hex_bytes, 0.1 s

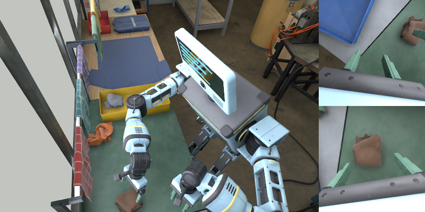R -115 988 363, -24 95 -20, -64 0 77, 110. L 95 911 281, -19 97 -18, -68 0 73, 54. Base. Camera 1086, 1 75 66, 100 -2 0

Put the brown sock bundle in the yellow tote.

80A7F48187FB7FF80E00E800800800800800800813800800800
